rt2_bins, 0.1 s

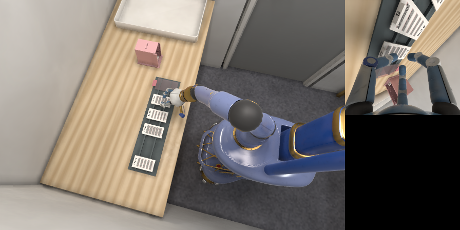R 519 -75 77, 64 -1 -77, 77 -1 64, 26, tips 0 -21 146, 18 11 146, -18 10 146. Base. Camera 370 314 1106, 9 -30 -95, -97 -24 -1

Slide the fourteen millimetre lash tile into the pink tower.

0 124 146 128 128 129 128 208 128 128 128 128 128 128 128 128 128 128 128 128
